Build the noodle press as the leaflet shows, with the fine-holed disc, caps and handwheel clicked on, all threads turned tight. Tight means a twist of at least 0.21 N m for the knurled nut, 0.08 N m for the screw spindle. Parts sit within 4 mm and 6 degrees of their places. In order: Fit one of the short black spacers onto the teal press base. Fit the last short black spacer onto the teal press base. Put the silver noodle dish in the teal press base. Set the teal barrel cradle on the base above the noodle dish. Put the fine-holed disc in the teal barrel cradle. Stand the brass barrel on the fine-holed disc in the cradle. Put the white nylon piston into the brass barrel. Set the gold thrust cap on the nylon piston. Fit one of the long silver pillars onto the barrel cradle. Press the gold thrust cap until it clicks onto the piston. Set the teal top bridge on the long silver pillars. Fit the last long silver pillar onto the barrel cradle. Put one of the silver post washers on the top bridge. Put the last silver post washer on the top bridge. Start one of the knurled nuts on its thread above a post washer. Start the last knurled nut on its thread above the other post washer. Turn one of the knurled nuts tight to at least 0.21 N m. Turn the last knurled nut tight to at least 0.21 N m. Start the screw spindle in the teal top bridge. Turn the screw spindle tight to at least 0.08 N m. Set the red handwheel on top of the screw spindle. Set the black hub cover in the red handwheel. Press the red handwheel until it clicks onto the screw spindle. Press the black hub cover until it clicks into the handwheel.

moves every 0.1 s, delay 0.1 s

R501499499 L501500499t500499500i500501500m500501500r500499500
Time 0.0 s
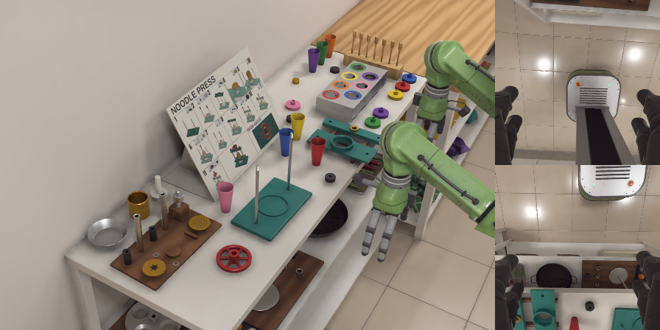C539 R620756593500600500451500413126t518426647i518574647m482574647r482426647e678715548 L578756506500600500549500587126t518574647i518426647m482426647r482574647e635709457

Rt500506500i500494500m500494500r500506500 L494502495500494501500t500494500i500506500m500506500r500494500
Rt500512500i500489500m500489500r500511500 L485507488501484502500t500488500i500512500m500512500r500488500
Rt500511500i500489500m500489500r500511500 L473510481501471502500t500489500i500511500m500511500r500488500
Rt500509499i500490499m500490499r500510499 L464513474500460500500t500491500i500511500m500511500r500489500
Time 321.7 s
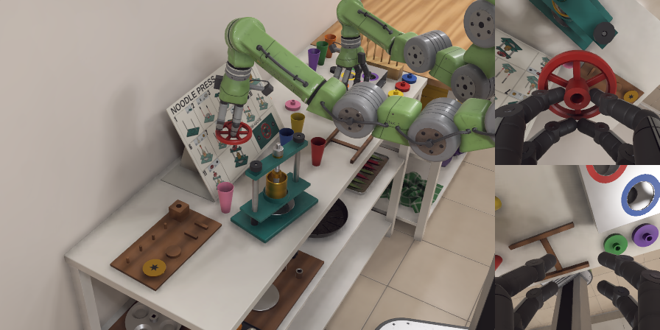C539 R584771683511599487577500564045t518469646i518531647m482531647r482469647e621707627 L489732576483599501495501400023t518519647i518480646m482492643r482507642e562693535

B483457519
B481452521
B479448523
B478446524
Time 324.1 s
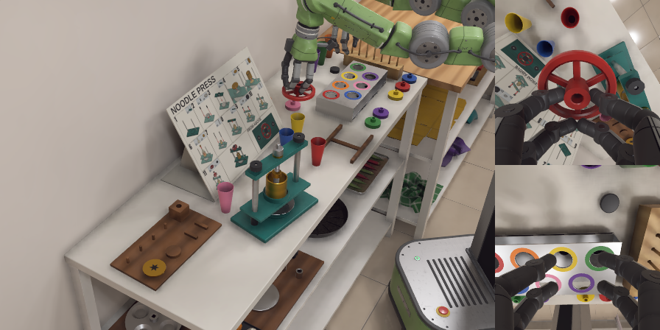C539 R588771755515598491553500585045t518469646i518531647m482531647r482469647e641707714 L532732623483599496527500404023t518519647i518480646m482492643r482507642e615693608

hold
hold
hold
hold
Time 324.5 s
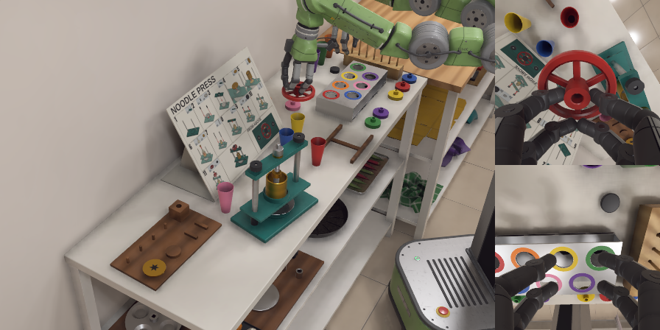C539 R588771755515598491553500585045t518469646i518531647m482531647r482469647e641707714 L532732623483599496527500404023t518519647i518480646m482492643r482507642e615693608

hold
hold
R501499512i500499500m500499500r500501500e494504509
R501501527t501504500i500493499m500493499r500506499
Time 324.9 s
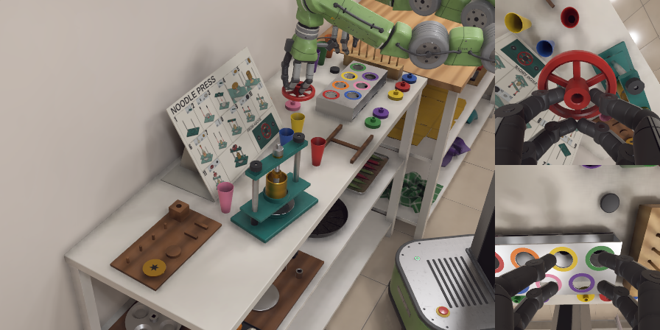C539 R588771755515598491553500585045t518469646i518531647m482531647r482469647e641707714 L532732623483599496527500404023t518519647i518480646m482492643r482507642e615693608

R500506539t501502500i500498500m500498500r500502500
R499510542t500503500i500495499m500495499r500505499
R501516531501499500500t500499500i500502500m500502500r500499500
R501517517
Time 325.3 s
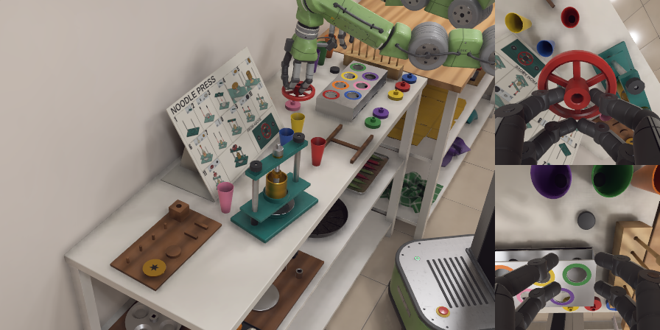C539 R588775771515598490553500585038t518472646i518526646m482526646r482473646e636707724 L532732624483599496527500404023t518519647i518480646m482492643r482507642e615694608

R501512505r500498501e497514504 Le499497500
hold
hold
hold
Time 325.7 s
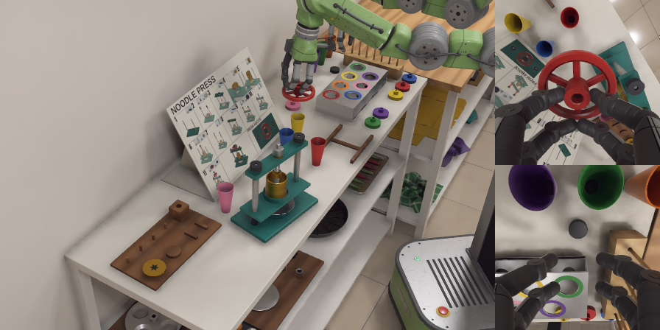C539 R588779774515598491552500585041t519471646i518529646m482529646r482471647e635711727 L532732623483599496527500404023t518519647i518480646m482492643r482507642e615694608

R501510500500501501500
R501520500500503501500
R501527500500504500500 L502499500
R501528500500504500500
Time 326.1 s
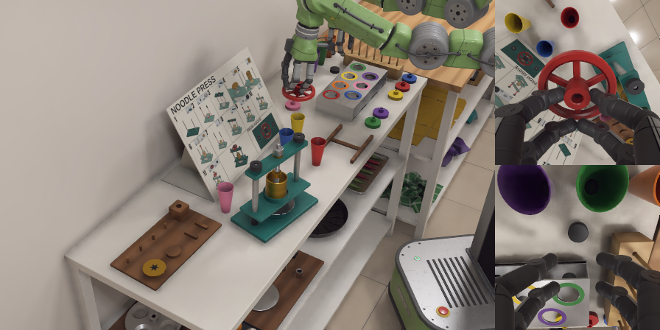C539 R588785774514599491554500584041t519471646i518529646m482529646r482471647e635713727 L532732624483599496527500404023t518519647i518480646m482492643r482507642e615693608

R501528500
R501526499500502501500
R501524499
R501521499
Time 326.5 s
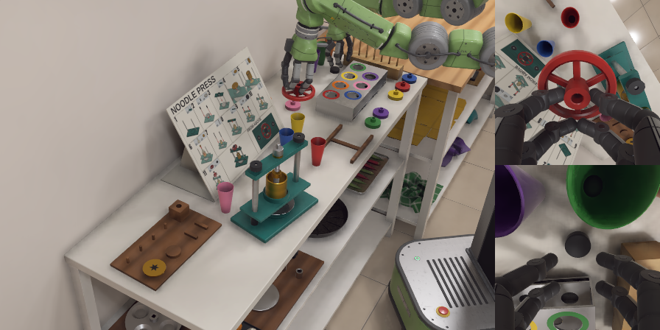C539 R588797775514598489558501582041t519471646i518529646m482529646r482471647e634716729 L532732624483599496527500404023t518519647i518480646m482492643r482507642e615693608

R501518499
R501513499
R502507499
hold
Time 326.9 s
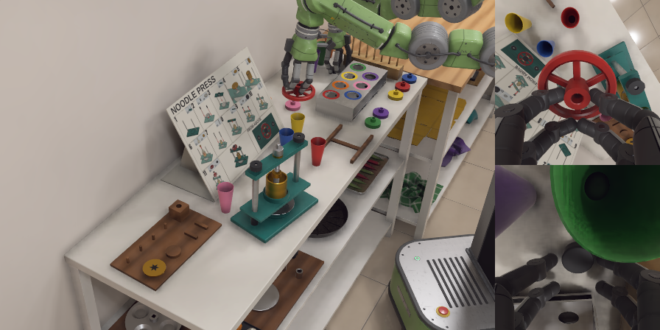C539 R588804775514598489558501582041t519471646i518529646m482529646r482471647e632718730 L532732624483599496527500404023t518519647i518480646m482492643r482507642e615693608

hold
Rt500502501i500498501m500498501r500503500
Rt500508501i500493501m500493501r500509500
Rt500512500i500489500m500489500r500512500
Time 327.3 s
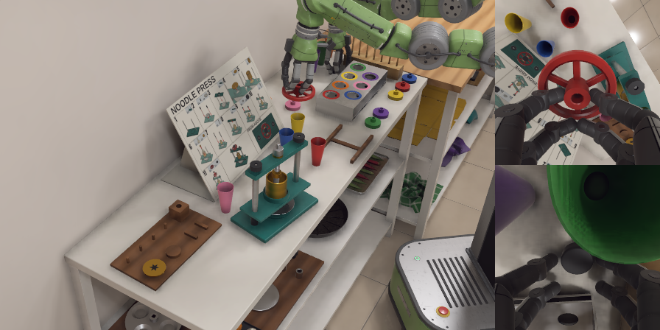C539 R588804775514599490558500582039t519472647i518528646m482528647r482472647e632718730 L532732624483599496527500404023t518519647i518480646m482492643r482507642e615693608

R501500498t500504499i500494499m500494499r500506499
Rt500506497i500488497m500491497r500509497
Rt500506497i500487496m500493497r500507497
Rt500508498i500487497m500493498r500507498
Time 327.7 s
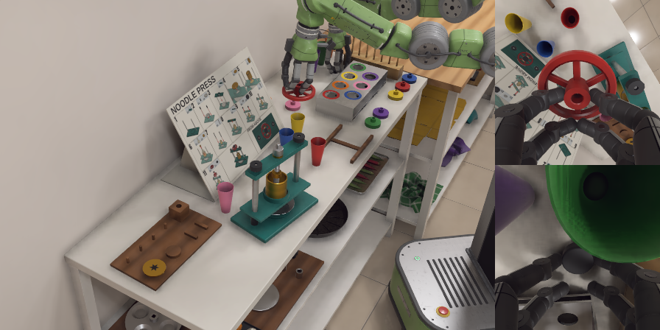C539 R588804775514599490558500582031t519477646i518525647m482517645r482484645e632718730 L532732624483599496527500404023t518519647i518480646m482492643r482507642e615693608

hold
hold
hold
R501492498
R501484498
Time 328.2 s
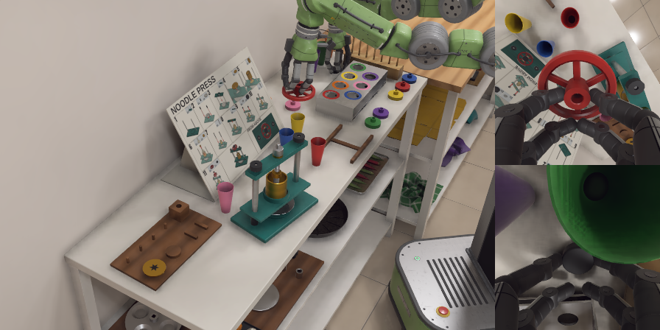C539 R588804775514599490558500582031t519477647i518524647m482512644r482489644e632718730 L532732624483599496527500404023t518519647i518480646m482492643r482507642e615693608

R501472497500499500500t500507498i500489497m500501500r500498500
R501465491500495500500t500505498i500492498m500505501r500495501
R498462477500485500500t500504499i500493499e505498481
R495464462500476500500t500505498i500492498m500503501r500498501e506503472 Le499498500
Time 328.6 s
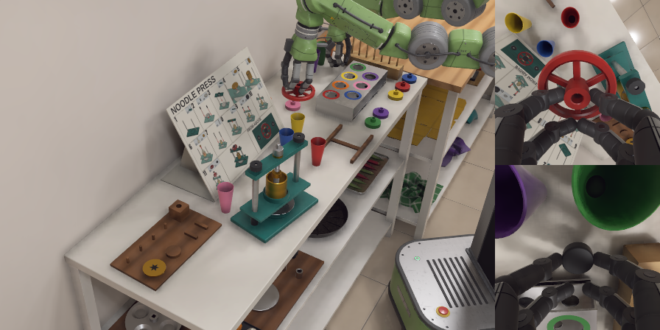C539 R587795773514599491555500583031t519477647i518524647m482514644r482487644e634716727 L532732624484599496527500404023t518519647i518480646m482492643r482507642e615693608

R493469449500467499500t500506498i500491497m500499500
R492474442500461499500t500507498i500489497m500498500r500502500
R491479437499458499500t500508498m500497499r500503499
R490482436499457500500t500509498i500488497m500497499r500504499
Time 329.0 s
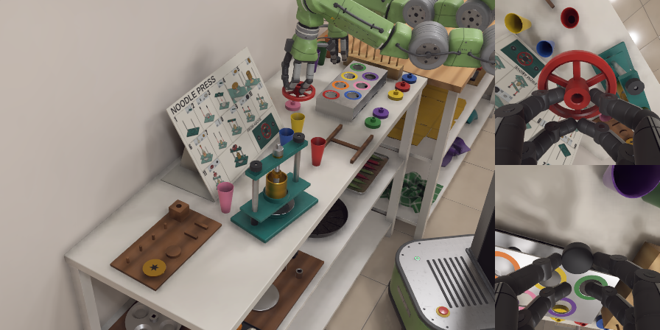C539 R584782755516599498515499599031t519477647i518524647m482515645r482485645e639718713 L532732623484599496527500404023t518519647i518480646m482492643r482507642e615693608

R491486435499457500500
R491489435499456499500t500508498
R491491434499456499500e508508473
R491493433499455500500e507510475 Le498499500
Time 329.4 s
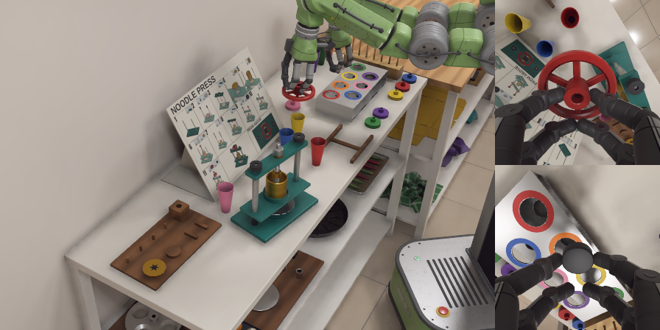C539 R580776729515599508455499589031t519477647i518524647m482513644r482489644e644720699 L532732624484599496527500404023t518519647i518480646m482492643r482507642e615693609

R492494433499454499500e507510477 Le499497500
R492493434500453499500
R493494436500454500500
R494494440499456500500
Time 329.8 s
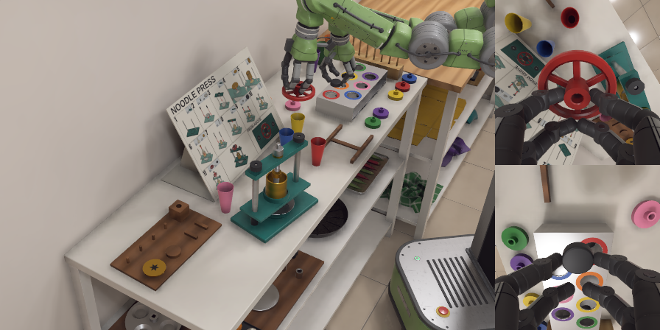C539 R576773702507598516410500543031t519477647i518524647m482513644r482489644e648724689 L532732624484599496527500404023t518519647i518480646m482492643r482507642e615693609

R496495453499465500500
R497496468500476500500
R499498483500487500500
Rt500505498i500490497m500503501r500497501
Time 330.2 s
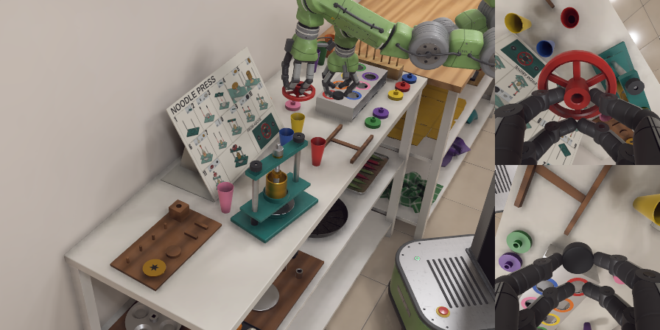C539 R573771683498598518400500494031t519477647i518524647m482513644r482489644e649726683 L532732623483599496527500404023t518519647i518480646m482492643r482507642e615693609

Rt500504499i500492498m500505502r500495502
R501499500499501500500r500495501
hold
Ri500493498
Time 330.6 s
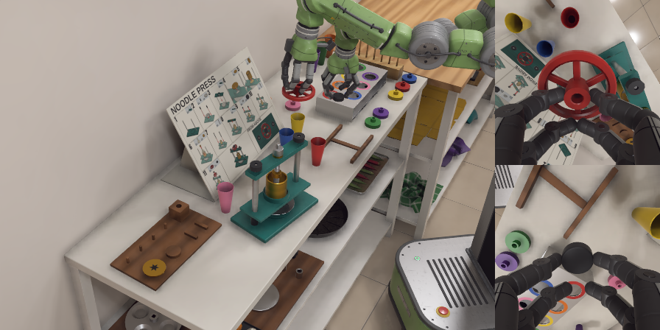C539 R573771681498598517401500490031t519476647i518524647m482516645r482485645e649726683 L532732624483599496527500404023t518519647i518480646m482492643r482507642e615693609

B500501500
B504507500
B511518500
B519532501
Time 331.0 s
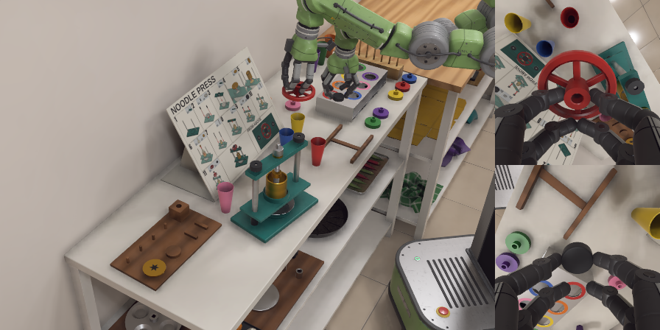C539 R573771681498599517400500490031t519476647i518524647m482517646r482484645e649726682 L532732623483598495527500404023t518519647i518480646m482492643r482507642e615693608

B525543501
B530550502
L500500494 B531552502
B530551502
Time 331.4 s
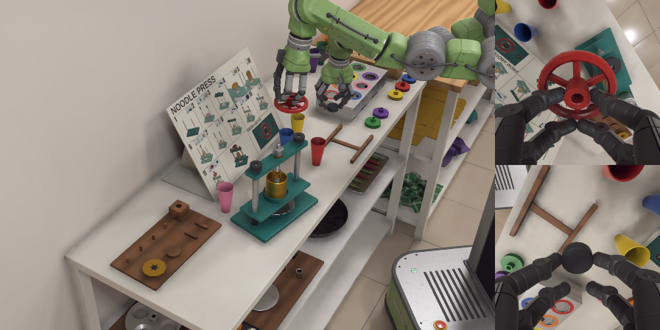C539 R565771662498599517401500490031t519476647i518524647m482517646r482484645e641726664 L525732605483599495528500404023t518519647i518480646m482492643r482507642e607693589

B526545501
B522536501
B514524501
B507511500
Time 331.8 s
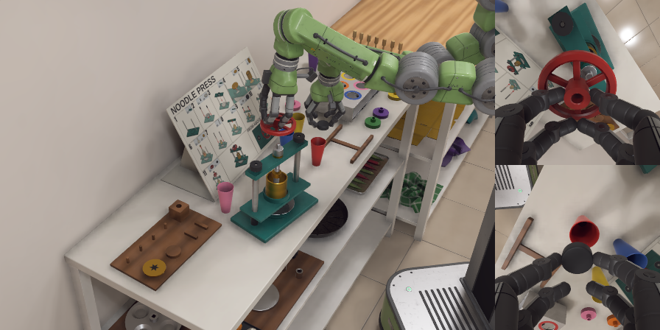C539 R556771640498598518401500490031t519476647i518524647m482517646r482484645e633726644 L516732582484599496528501404023t518519647i518480646m482492643r482507642e599693569

hold
hold
hold
hold
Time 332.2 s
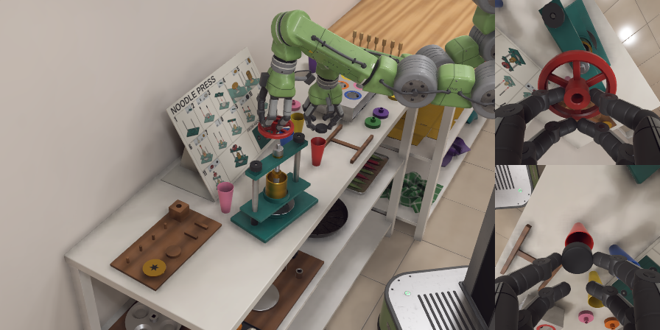C539 R555771638498598517401500490031t519476647i518524647m482517646r482484645e632726641 L515732581483599496528500404023t518519647i518480646m482492643r482507642e598693566

hold
hold
hold
hold
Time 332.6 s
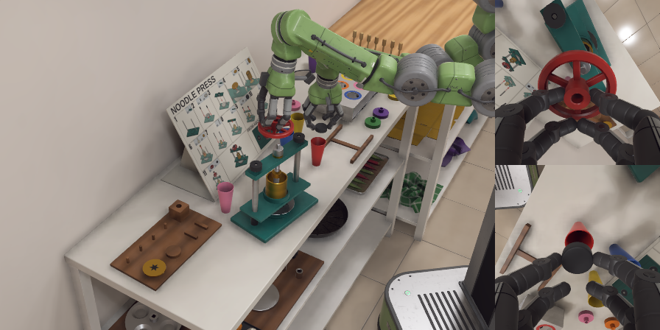C539 R555771638498598517401500490031t519476647i518524647m482517646r482484645e631726641 L515732580484599496528500404023t518519647i518480646m482492643r482507642e598693566

hold
hold
L499509498
L496518496500499500500
